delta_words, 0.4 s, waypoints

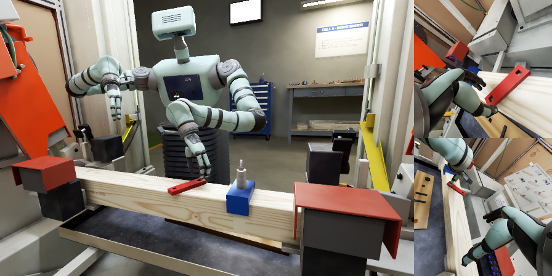R -323 71 762, 0 100 1, 32 1 -95, 81, tips 13 -10 103, 18 89 104, 3 90 105. L -40 236 600, 0 100 1, -60 0 80, 47, tips 13 -10 104, 18 -69 105, 3 -69 105. Base. Camera 870, -1 21 98, 100 4 0

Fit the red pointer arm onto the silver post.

R right 0t500500500i500500500 L left 2 down 25 near 2 tipaway 0 close 15t500491500i500507500m500505500
